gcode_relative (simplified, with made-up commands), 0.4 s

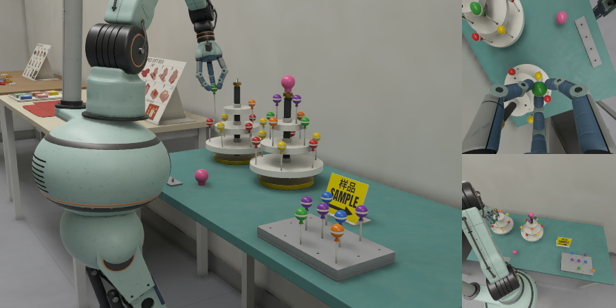R 418 267 272, 1 -30 -95, -54 80 -25, 21, tips 0 -18 146, 17 10 146, -15 8 146. Base. Camera -503 -1315 499, 51 82 -24, 85 -53 0

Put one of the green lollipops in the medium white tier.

G91 G1 X68.5 Y77.5 Z-18.1 A-0.6 B1.0 C11.0 S5.8
